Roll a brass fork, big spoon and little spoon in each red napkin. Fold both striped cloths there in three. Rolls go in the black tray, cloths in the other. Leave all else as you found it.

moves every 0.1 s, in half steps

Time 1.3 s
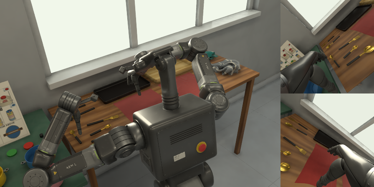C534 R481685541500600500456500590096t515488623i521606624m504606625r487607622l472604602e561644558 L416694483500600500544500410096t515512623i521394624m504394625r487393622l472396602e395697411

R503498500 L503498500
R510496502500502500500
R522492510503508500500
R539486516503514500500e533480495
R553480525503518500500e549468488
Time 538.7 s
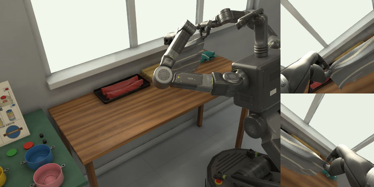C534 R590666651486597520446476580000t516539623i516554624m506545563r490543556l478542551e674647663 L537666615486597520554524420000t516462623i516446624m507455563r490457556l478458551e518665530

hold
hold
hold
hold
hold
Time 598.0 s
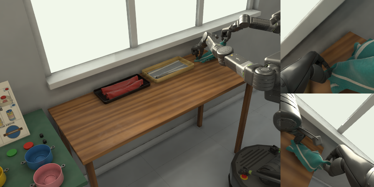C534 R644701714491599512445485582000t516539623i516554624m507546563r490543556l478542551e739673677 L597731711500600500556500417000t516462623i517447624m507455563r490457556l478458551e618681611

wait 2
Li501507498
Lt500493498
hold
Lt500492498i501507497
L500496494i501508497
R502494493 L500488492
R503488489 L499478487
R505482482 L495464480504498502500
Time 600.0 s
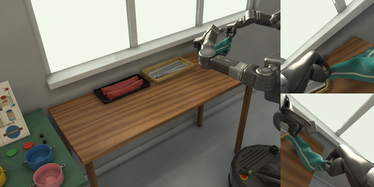C534 R648688698492599513445485582000t516539623i516555624m507546563r490543556l478542551e742668677 L595707690494599509557511418000t516462623i517446624m507455563r490457556l478458551e585674591

R505472463 L498456448503500503500
R503472465 L500458449506502503500e469480463
R503472465501498501500 L498456448
R505472466 L503458446501500501500
R505472466 L506458446
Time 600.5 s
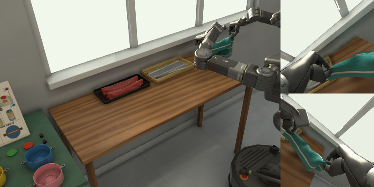C534 R649682690491599513444484581000t516539623i516554624m507546563r490543556l478542551e741664676 L594696678492599512556515418000t516462623i517446624m507455563r490457556l478458551e577669582

R505472466e494478497 L510458448501500501500
R505472463 L510458448
R506472465 L511460447
R505470463 L510458445e486476470
R506472465503500500500 L511460447500500500500e487470468
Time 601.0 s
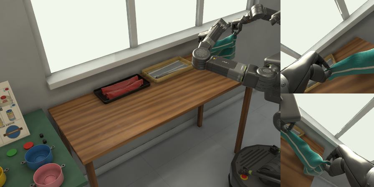C534 R650676682491599513444484581000t516539623i516554624m507546563r490543556l478542551e740659676 L597687665491599513556516418000t516462623i517446624m507455563r490457556l478458551e573665574

R505472466 L511458447e488468465
R505474466 L511460447e489472467
R505472466 L511460447500500500500e490480471
R506472465 L511460447e491482473
R506472465 L511458447501500501500
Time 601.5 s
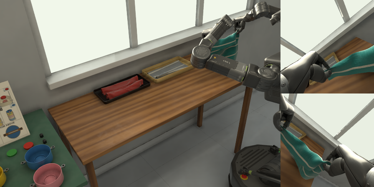C534 R651670675491598515444483581000t516539623i516554624m507546563r490543556l478542551e738654674 L599678653491599514556517419000t516462623i517446624m507455563r490457556l478458551e570658566

R506472465501500501500 L511456447
R506474465 L511460447
R505472466e495474491 L511460447500500500500
R505472466e498462486 L513460448
R506472465e502460485 L511458447501500501500
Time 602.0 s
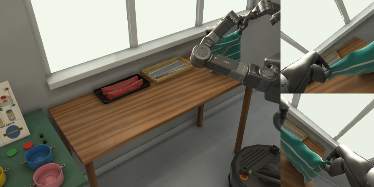C534 R652663666490598515444482581000t516539623i516554624m507546563r490543556l478542551e737648672 L602667639490598515556518419000t516462623i517446624m507455563r490457556l478458551e569654559

R506472465501500501500e505458482 L511458447
R506472465e504460480 L513460448e499466463
R506472468e501464483 L513460448e504458453
R504474469e501466483 L512462451e505460455
R506478473e505464479 L511466455500500500500e505468461
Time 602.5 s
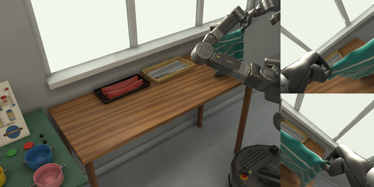C534 R653656657489598516445481581000t516539623i516554624m507546563r490543556l478542551e738638668 L605658626490598516556519419000t516462623i517446624m507455563r490457556l478458551e569645550

R504482478e505472482 L509472465e502476469
R505486482 L506478473
R502490490 L504488486
R502494496501500501500
hold
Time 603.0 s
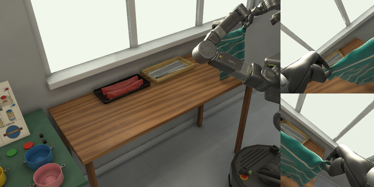C534 R654654654489598516445481581000t516539623i516554624m507546563r490543556l478542551e738634665 L606654621490598516556519419000t516462623i517446624m507455563r490457556l478458551e570642545

hold
hold
hold
hold
L504498502
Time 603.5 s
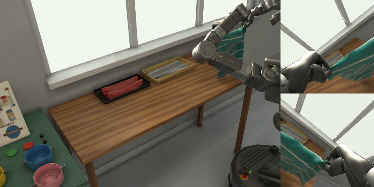C534 R654654654489598516445480581000t516539623i516554624m507546563r490543556l478542551e738634665 L606653621490598516556519419000t516462623i517446624m507455563r490457556l478458551e570642545

hold
hold
hold
hold
hold
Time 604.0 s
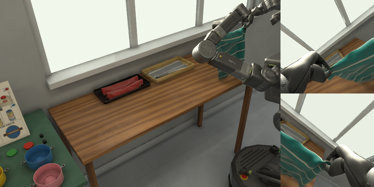C534 R654654654489598516445480581000t516539623i516554624m507546563r490543556l478542551e738634665 L606654621490598516556519419000t516462623i517446624m507455563r490457556l478458551e570642546

hold
hold
hold
hold
hold
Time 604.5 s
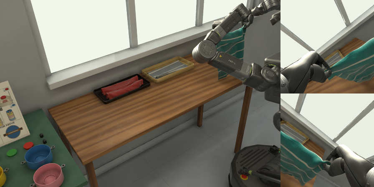C534 R654654654489598516445480581000t516539623i516554624m507546563r490543556l478542551e738634665 L606654621490598516555519419000t516462623i517446624m507455563r490457556l478458551e570642546

hold
hold
hold
hold
hold
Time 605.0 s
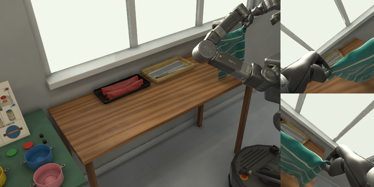C534 R654654654489598516445480581000t516539623i516554624m507546563r490543556l478542551e738634665 L606654621490598516556519419000t516462623i517446624m507455563r490457556l478458551e570642546

hold
hold
R504498496 L503496494
R509500492 L506494492
R512500486499500499500 L509492486
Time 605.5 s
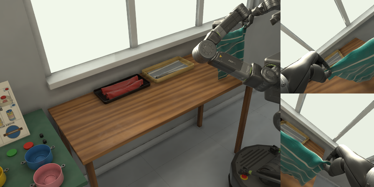C534 R654654653489598516445480581000t516539623i516554624m507546563r490543556l478542551e739634665 L606653621490598516556519419000t516462623i517446624m507455563r490457556l478458551e570642546

R515500484 L511490482e505486485
R515498481499500499500e507492493 L511488479e507480478
R517500480e513486491 L511488476499500499500e508480476
R517500480499502499500e516482488 L514488477
R517502480e515484489 L515488475499500499500
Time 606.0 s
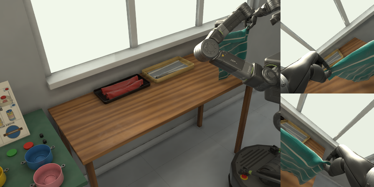C534 R658654649490598516445482581000t516539623i516554624m507546563r490543556l478542551e741631663 L609651616490598515556518419000t516462623i517446624m507455563r490457556l478458551e571638541

R517502480496500498500e512490492 L514488477497500500500
R519500480 L514488477
R519500480 L514488477497500500500
R519500480499500499500 L514488477e508486485
R515500481 L512488478499500499500e508484479
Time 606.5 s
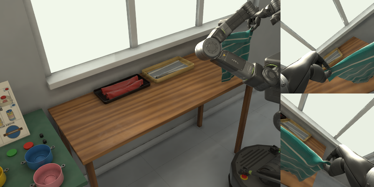C534 R662655644491599513445484582000t516539623i516554624m507546563r490543556l478542551e743630662 L612649610491599513556516419000t516462623i517446624m507455563r490457556l478458551e572635539

R514500482499500499500 L511490479e508486479
R511500485 L509492483e506490486
R509500489 L506492489
R506498495499500499500
L503496497
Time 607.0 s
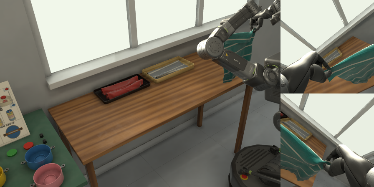C534 R664655641492599513444485582000t516539623i516554624m507546563r490543556l478542551e744629661 L614647607491599513556516418000t516462623i517446624m507455563r490457556l478458551e574633536

hold
hold
hold
hold
hold
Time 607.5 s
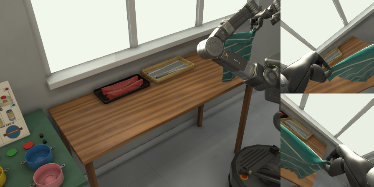C534 R664655641492599512444486582000t516539623i516554624m507546563r490543556l478542551e744629661 L614647607491599513556516418000t516462623i517446624m507455563r490457556l478458551e574633536

hold
R500498497
hold
hold
hold
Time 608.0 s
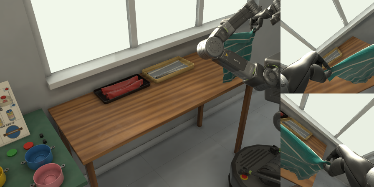C534 R664655641492599512444485582000t516539623i516554624m507546563r490543556l478542551e744629661 L614647607491599513556516418000t516462623i517446624m507455563r490457556l478458551e574633536

hold
hold
hold
hold
hold
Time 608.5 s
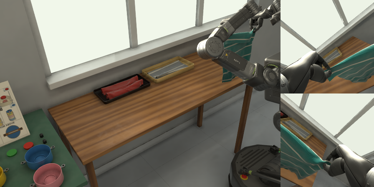C534 R664655641492599512444485582000t516539623i516554624m507546563r490543556l478542551e744629661 L614647607491599513556516418000t516462623i517446624m507455563r490457556l478458551e574633536

hold
hold
hold
hold
hold
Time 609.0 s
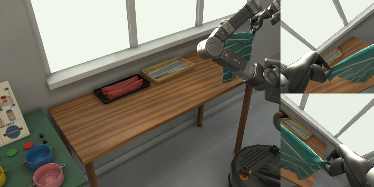C534 R664655641492599512444485582000t516539623i516554624m507546563r490543556l478542551e744629661 L614647607491599513556516418000t516462623i517446624m507455563r490457556l478458551e574633536

R507500493497500500500 L506498492496500498500
R512500484494500497500 L512498484493500495500
R518500475489500494500 L518498473488500492500
R521498467486500491500 L523498466486500491500
R526498463485500489500 L526500460482502489500
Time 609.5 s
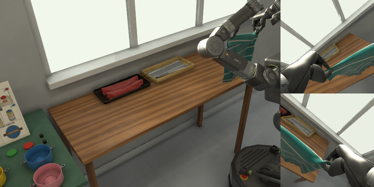C534 R668656636497600505444494583000t516539623i516554624m507546563r490543556l478542551e744628661 L617647601497600505556506418000t516462623i517446624m507455563r490457556l478458551e574632536

R527500462484500488500t500507498 L528502459481502488500
R527508462482500489500 L528510459481500488500
R524518464482500489500 L524520464484500488500
R520532474488500492500 L518536475
R512542486 L509546489494500497500
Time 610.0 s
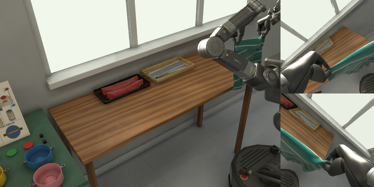C534 R674661627505600492444509582000t516539623i516555624m507546563r490543556l478542551e743628661 L623653593505600492556491417000t516462623i517447624m507455563r490457556l478458551e574632535

R504548496i501493498e504512507 L503554497
R501552499 L501554499
R501552499 L501554499e488518489
R501550499t500508498 L501552499
R500550500 L499552501
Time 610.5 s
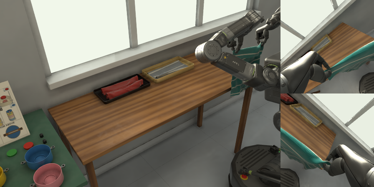C534 R674674627505600492444510582000t516539623i516554624m507546563r490543556l478542551e744632663 L623667593505599491556490418000t516462623i517447624m507455563r490457556l478458551e571636534

R500550503i501493497 L495552507
R494544511501500501500t500508497i501492497 L488542519503500500500
R486538521504500502500 L481532530506500503500
R480528532506500503500 L477522537507500505500
R477520537506500503500 L474518540507500505500
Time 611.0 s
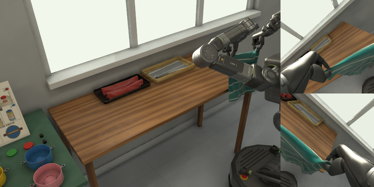C534 R670684632504600494444507583000t516539623i516555624m507546563r490543556l478542551e742637667 L619676600504600494556493417000t516462623i517447624m507455563r490457556l478458551e569642536

R474514540504502504500 L472516541506500503500
R474512540506500503500 L472516541506500503500
R474512540507500505500 L472516541506500503500
R474512540507500505500e501514507 L472516541507500505500e495512507
R475514538505500506500 L472518541507500505500
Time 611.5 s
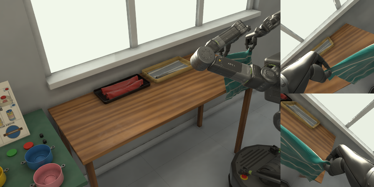C534 R664687642501600498444502583000t516539623i516555624m507546563r490543556l478542551e741642669 L612680610502600498556498417000t516462623i517447624m507455563r490457556l478458551e567647538

R477516540506500503500 L474518540507500505500
R475518538506500503500 L474520540
R475518538506500503500 L474522540504500504500
R475520538504500504500 L475524538504500504500
R475520538504500504500 L475524538506500503500
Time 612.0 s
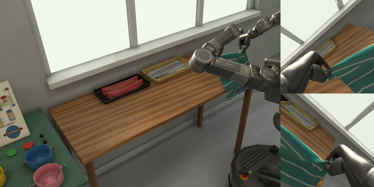C534 R656693653498600502444497583000t516539623i516555624m507546563r490543556l478542551e740647672 L604687621498600502556503417000t516462623i517447624m507455563r490457556l478458551e565651542

R477520537506500503500 L475524538506500503500
R476520536507500505500 L474524537506500503500
R476520536e493516507 L474524537506500503500
R477520537504500504500e494514505 L475522538506500503500
R477518534506500503500e491510505 L477520537
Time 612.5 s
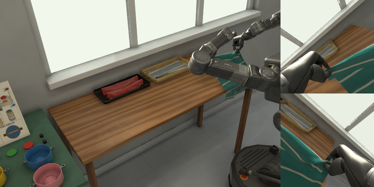C534 R650698663496600506444492583000t516539623i516555624m507546563r490543556l478542551e738651673 L597693631496600506556507417000t516462623i517447624m507455563r490457556l478458551e564655545

R480518532506500503500 L480520532504500502500e501514516
R485512525 L483514526e500508508
R491506517503500503500 L488508516504500502500e500502503
R495504507 L495504507
R500500503
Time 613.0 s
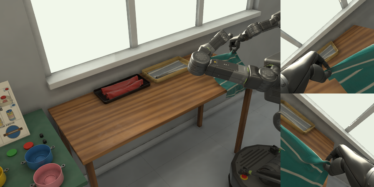C534 R646701668494599509444490582000t516539623i516555624m507546563r490543556l478542551e737654674 L594697636495600508556510417000t516462623i517447624m507455563r490457556l478458551e564657547

hold
hold
hold
hold
hold
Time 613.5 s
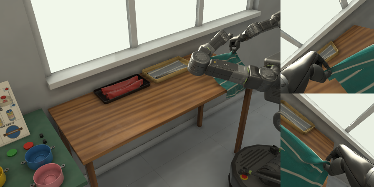C534 R646701668494599509444489582000t516539623i516555624m507546563r490543556l478542551e737654674 L594697636495600508556510417000t516462623i517447624m507455563r490457556l478458551e564657547

hold
hold
hold
hold
hold
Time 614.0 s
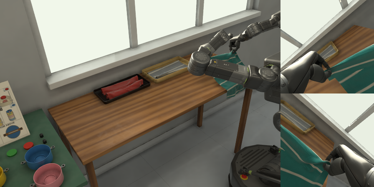C534 R646701668494599509444489582000t516539623i516555624m507546563r490543556l478542551e737654674 L594697636495600508556510417000t516462623i517447624m507455563r490457556l478458551e564658547

hold
hold
hold
hold
R499500501 L498502504
R497504506 L495506510
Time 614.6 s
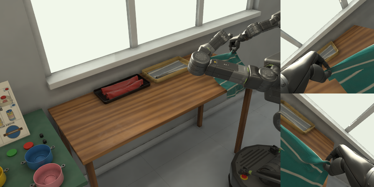C534 R646701668494599509444489582000t516539623i516555624m507546563r490543556l478542551e737654674 L593697637495600508556510417000t516462623i517447624m507455563r490457556l478458551e564658547

R494510511 L492512515
R492514515 L488516519501500501500
R489516518 L486520523
R488518519501500501500 L483520526
R486518521 L483522526501498501500
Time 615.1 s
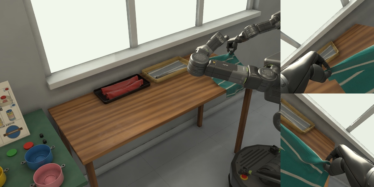C534 R644705672494599509444489582000t516539623i516555624m507546563r490543556l478542551e735656675 L590701642494599508556510417000t516462623i517447624m507455563r490457556l478458551e564660550

R486518521 L482522527
R486520521 L482524527501500501500
R488520519501500501500 L483522529
R488520519 L483524526501500501500
R488520519 L483522526
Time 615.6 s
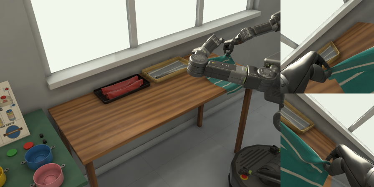C534 R639711678493599509444489582000t516539623i516555624m507546563r490543556l478542551e733660676 L585708650493599509556511418000t516462623i517447624m507455563r490457556l478458551e564664554

R488520519 L483524526e503508516
R486522518 L483526526501500501500
R489520518 L486528523
R491524517 L488530522
R491524517 L486530523
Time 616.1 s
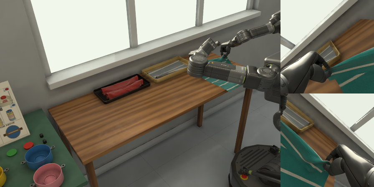C534 R636717683493599509444489582000t516539623i516555624m507546563r490543556l478542551e731664676 L581716656493599509556512418000t516462623i517447624m507455563r490457556l478458551e565667558

R488522516 L485528522
R489520515e487508501 L485528519
R492518512 L489522518
R495512510 L492518512
R497510508 L495510510
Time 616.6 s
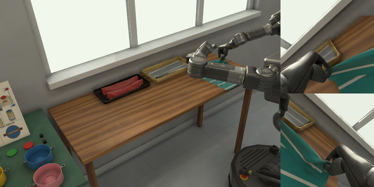C534 R634722686493599509444489582000t516539623i516555624m507546563r490543556l478542551e729666677 L578722661493599509556512418000t516462623i517447624m507455563r490457556l478458551e566671561

L497506503
R500500500
L501498499
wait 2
Rt500506498i501494498m500499501l500500501 Lt500494498i501506498
Rt499498500i500502500m500500502r500500503l501499503 Lt500501500i500498500m500500502r500500503l500500502
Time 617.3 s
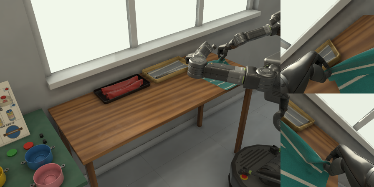C534 R633723687493599509444488582000t516539623i516555624m507545563r490543556l478541551e728667677 L577723662493599510556512418000t516462623i517446624m507455563r490457556l478458551e566672562

Rt499489501i499510501m500497507r500497505l501498507 Lt500510501i499489501m500501507r500502508l501503505
Rt499486501i499513501m499499510r500498505l501499505 Lt499513501i498486501m499501510r500501506l501502505
Ri499511501r500499503l500499503 Li498487501l500501503
Rr500500502l500500502 Li499494500m500500505r500500502l500500502
Rm500500502r500500502 Lm500500502r500500502l500500502
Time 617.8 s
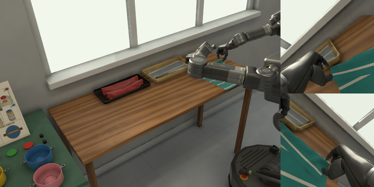C534 R633723687493599509444488582015t515525624i515568625m506544574r490541563l478540558e728667677 L577723662493599510556512418016t515475624i515432625m506457574r490459564l478461557e566672562

Rr500500502
Rr500500502l501500501 Lr500500502l501500502
Rr500500502
Rr500500502 Lr500501501
Rl500500501
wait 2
R501490499i500501500 L501488499i500499500
R501482499t500498500i500503500 L501478499t500503500i500497500
R501470499 L501464499e503480500
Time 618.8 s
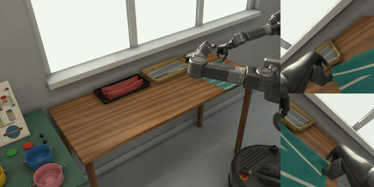C534 R633722687493599509444488582016t515525624i516569626m506543574r490541566l479540560e729666677 L577721662493599510556512418017t515476624i515431625m506457574r490460566l479461559e566671562

R503464497t500497500 L503456494i500497500e502476496
R507458493t500497500i499503500 L513456485499500499500t501503500i500496500e502476496
R516464485499500499500 L526466472497500497500i500497500e498484489
R524472479497500497500t500496500i500504500 L533478462496500496500t501504500i500496500e497486484
R532484473496500496500t500498500i500502500 L538488458494500497500t500503500i500498500
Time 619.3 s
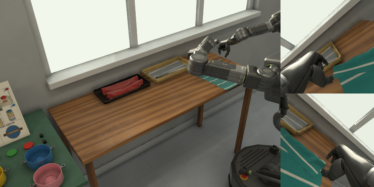C534 R636713684494599509444489582023t515521624i515574626m506543574r490541566l479540560e731662676 L581713657494599508556510418024t515480624i515426625m506457574r490460566l479461559e566666559

R536492468493500495500t500495500i500505500 L540496455493500495500t500505500i500496500
R536496468493500495500t500498500i500502500 L540498455493500495500t500503500i500498500
R536498468493500495500t500495500i500505500 L540498455493500495500t500504500i500496500
R534498469495500494500t500498500i500502500 L540498455494500497500t500502500i500498500
R537500469493500495500t500494500i500505500e519490497 L539498454494500497500t500504500i500495500
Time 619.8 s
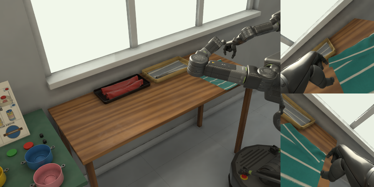C534 R645713677498600504444496583031t515515624i515579626m506543574r490541566l479540560e736661676 L591713646498600503556504418032t515485624i515421625m506457574r490460566l479461559e565665555

R536504468493500495500t500498500i500502500e520494498 L539500454493500495500t500502500i500498500e498492489
R533510468t500496500i500504500e518502500 L536508457t500504500i500496500e498494489
R530516470i500502500e514510501 L535516458t500502500i500498500
R527524470t500497500i500502500e511510501 L535526458499500499500t500503500i500498500
R524528473499500499500i500501500 L532530461i500499500
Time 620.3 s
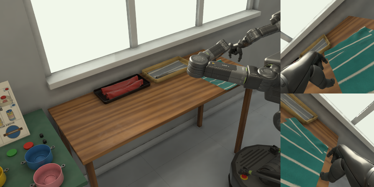C534 R652716669500600501444499583037t515511624i515583626m506543574r490541566l479540560e741661676 L600716635500600500557500418038t515489624i515417625m506457574r490460566l479461559e564665552

R521528476i500501500 L529528463i500499500
R520526477 L524526467
R515518481 L520520474
R512512486 L514514479
R506506492 L508506488
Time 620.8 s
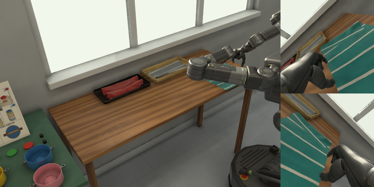C534 R657722664500600500444500583039t515510624i515584626m506543574r490541566l479540560e743664676 L605722628500600500557500418039t515491624i515416625m506457574r490460566l479461559e563668551

R504502496
hold
hold
hold
R501502499 L503502500
R501506499 L503506500
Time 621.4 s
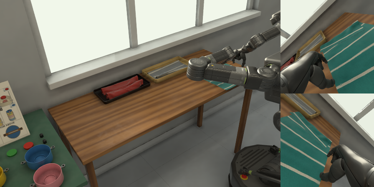C534 R657723664500600500444500583039t515510624i515584626m506543574r490541566l479540560e743664676 L606723627500600500557500418039t515491624i515416625m506457574r490460566l479461559e563668551

R501512499 L501512499
R501514499 L501516499
R501520499 L503520497
R501522499 L504520499500502500500
R503522500 L503520500
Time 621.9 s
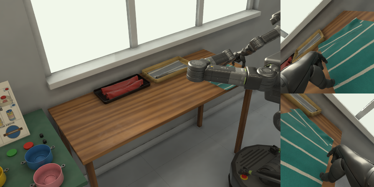C534 R657728664500600500444500583039t515510624i515584626m506543574r490541566l479540560e742667677 L606728627500600500556500417039t515491624i515416625m506457574r490460566l479461559e563671552

R503518500 L503518500
R503514500 L501514499
R503510497 L501510499
hold
hold
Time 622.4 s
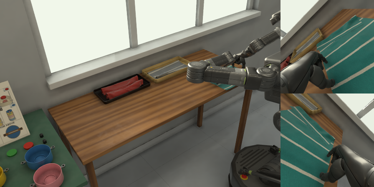C534 R658731664500600500444500583039t515510624i515584626m506543574r490541566l479540560e742669677 L606731627500600500556500417039t515491624i515416625m506457574r490460566l479461559e563673552

hold
L501498499
R500500500 L501500499
R500502500 L501502499
R501504499 L501504499
R501504499 L501504499
L501502499
